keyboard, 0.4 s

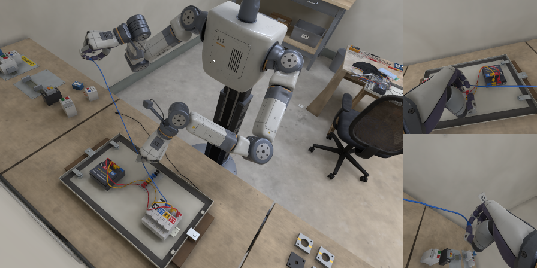R -345 560 783, -61 79 0, -65 -50 -57, 0, tips 18 36 106, 19 56 108, 7 45 62, -10 43 56, -22 42 51. L -111 750 514, -31 90 30, 41 -16 90, 5, tips 17 -32 107, 18 -62 108, 6 -43 74, -10 -40 66, -21 -39 60. Base. Camera 942, 11 76 64, 99 -14 0

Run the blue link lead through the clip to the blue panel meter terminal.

L> a9 r1 w2 i1 e3 l1
